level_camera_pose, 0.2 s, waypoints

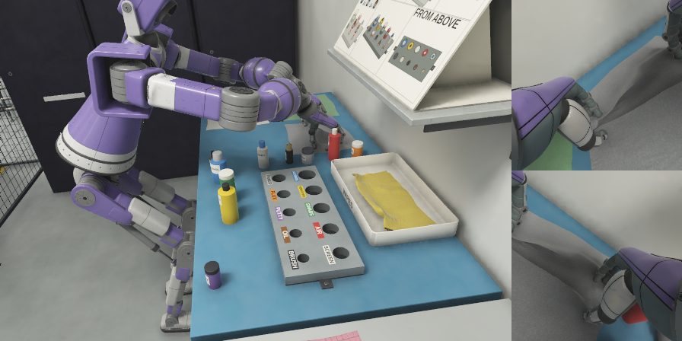R 183 582 1089, 0 100 0, 99 0 12, 53, tips 15 16 125, 21 79 126, 4 89 125, -13 49 122. L 161 582 1269, 1 100 1, -99 1 -13, 29, tips 16 -29 123, 21 -66 125, 4 -79 125, -13 -70 122. Base. Camera 597, -4 52 85, 100 8 0
R546645522500600500599500512053t500500500i500500500m500500500r500500500 L540646567501600501401501487029t500500500i500500500m500500500r500500500 B500500500

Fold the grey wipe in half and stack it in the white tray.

R546647522500600499599500512033t501514498i499492499m500495500r501528499 L540647567499600501401499487008t500495500i500506499m500506500r500503500
